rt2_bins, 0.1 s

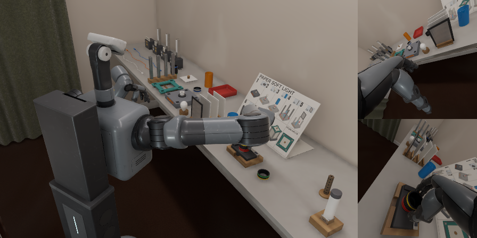R 558 -350 82, 1 -1 -100, 74 68 0, 55, tips 16 11 123, 27 82 124, 6 82 125, -13 40 66. L 457 207 170, 0 0 -100, -100 0 0, 96, tips 17 13 122, 29 -106 123, 6 -107 125, -18 -107 121. Base. Camera -591 -727 902, 72 47 -51, 55 -84 0

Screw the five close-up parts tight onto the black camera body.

0 128 129 128 129 127 163 110 128 128 128 128 128 128 128 128 128 128 128 128 128 128 128 128 128 128 0 128 128 128 128 128 128 128 128 128 128 128 128 128 128 128
